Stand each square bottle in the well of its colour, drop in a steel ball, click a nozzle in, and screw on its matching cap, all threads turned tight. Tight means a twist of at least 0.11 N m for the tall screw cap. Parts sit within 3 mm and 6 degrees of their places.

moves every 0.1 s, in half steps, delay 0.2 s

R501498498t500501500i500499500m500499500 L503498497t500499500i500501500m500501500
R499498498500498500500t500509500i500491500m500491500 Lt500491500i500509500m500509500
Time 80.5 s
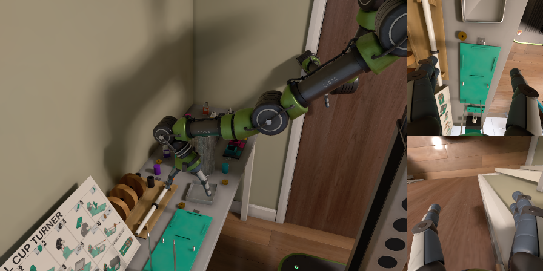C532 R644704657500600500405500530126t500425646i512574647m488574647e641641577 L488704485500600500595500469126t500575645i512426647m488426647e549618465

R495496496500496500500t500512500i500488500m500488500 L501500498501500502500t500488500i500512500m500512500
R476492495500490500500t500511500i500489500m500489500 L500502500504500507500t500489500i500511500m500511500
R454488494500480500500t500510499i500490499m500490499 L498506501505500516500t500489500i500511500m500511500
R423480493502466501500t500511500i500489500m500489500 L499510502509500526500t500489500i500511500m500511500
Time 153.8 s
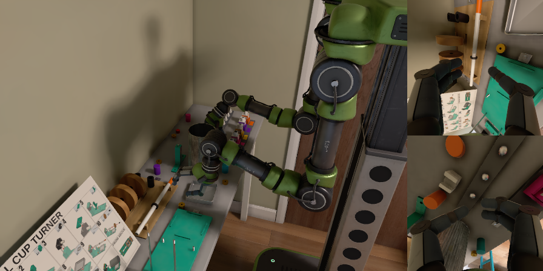C532 R510731596492600496593509536019t500481630i512517631m488517631e607677565 L483708491433571522567571479047t500533645i512469647m488469647e587678453

R501516498
hold
R502502501
hold
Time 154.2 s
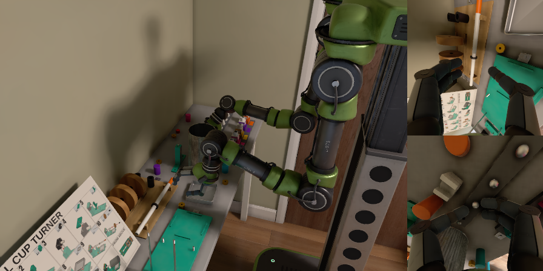C532 R510737596492600496592509538019t500481630i512517631m488517631e607677565 L484708491433571522567571479047t500533645i512469647m488469647e587678453

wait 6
R502500501502498501500t500505500i500496501m500495500
hold
R502498499t500505500i500495500m500495500
Rt500505500i500495500m500495500
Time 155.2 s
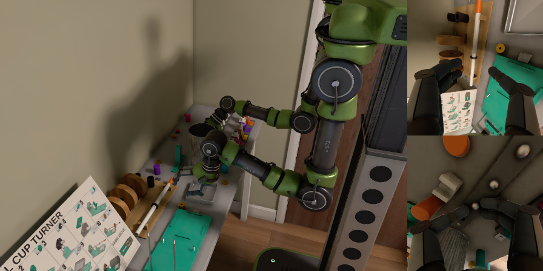C532 R510737596492600496592509538018t500482630i512516630m488516631e607677565 L484708491433571522567571479047t500533645i512469647m488469647e587678453

Rt500505500i500495500m500495500
Rt500505500i500495500m500495500
Rt500500499i500500499m500495500
Rt500502499i500498499m500499500
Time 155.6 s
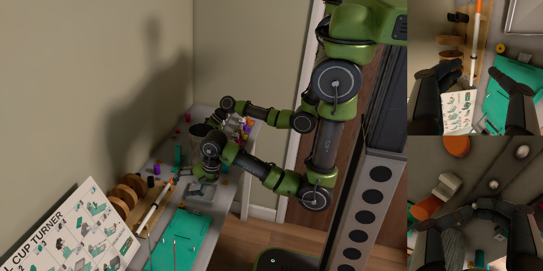C532 R510737596491600497592509538005t500488630i512511631m488510631e607677565 L484708491433571522567571479047t500533645i512469647m488469647e587678453

Rt500503498i500497498m500500499
Ri500497499
R502494501m500500499
R502488501
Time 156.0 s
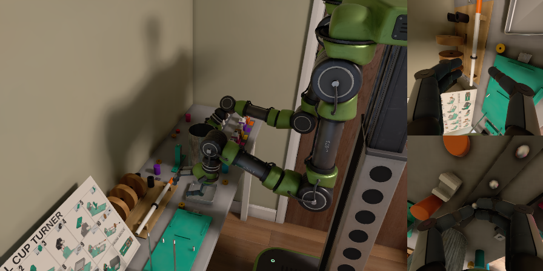C532 R510737596491600497592509538002t500490629i512511631m488507630e607677565 L484708491433571522567571479047t500533645i512469647m488469647e587678453

R508470502500502500500i500496498
R519452506500506500500
R543434515500514500500
R570424525500522500500
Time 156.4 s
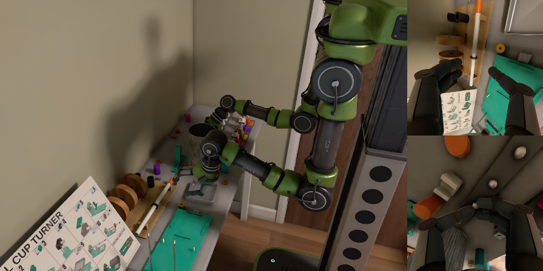C532 R510734597491600497592509538002t500490629i512511631m488507630e608678564 L484708491433571522567571479047t500533645i512469647m488469647e587678453

R595422533500528500500
R607424539500534500500
R608436537500534500500
R598450534500532500500
